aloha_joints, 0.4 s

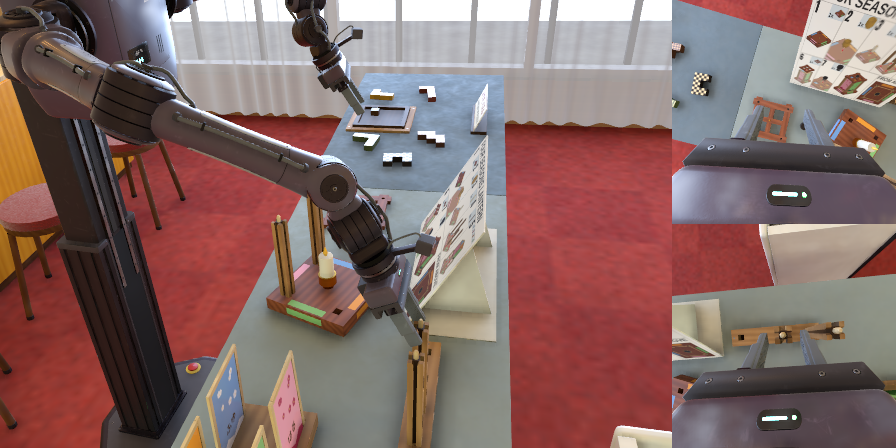R joints 86 31 -121 53 -37 4 -61, 713 -300 1015, 44 2 -90, 5 -100 0, 45. L joints 87 78 -95 125 -67 -31 -35, 473 322 1134, 49 12 -87, 24 -97 0, 58. Torso joints 929. Base. Camera 828 -1044 1694, -25 80 -54, 96 27 -6
[1.511, 1.358, -1.662, 2.186, -1.163, -0.545, -0.604, 0.52, 1.502, 0.541, -2.118, 0.932, -0.637, 0.074, -1.063, 0.41, 0.929, 0.000, 0.000, 0.000]

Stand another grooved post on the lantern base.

[1.511, 1.360, -1.662, 2.188, -1.163, -0.545, -0.604, 0.52, 1.417, 0.442, -2.122, 0.743, -0.597, 0.138, -1.084, 0.41, 0.929, 0.000, 0.000, 0.000]
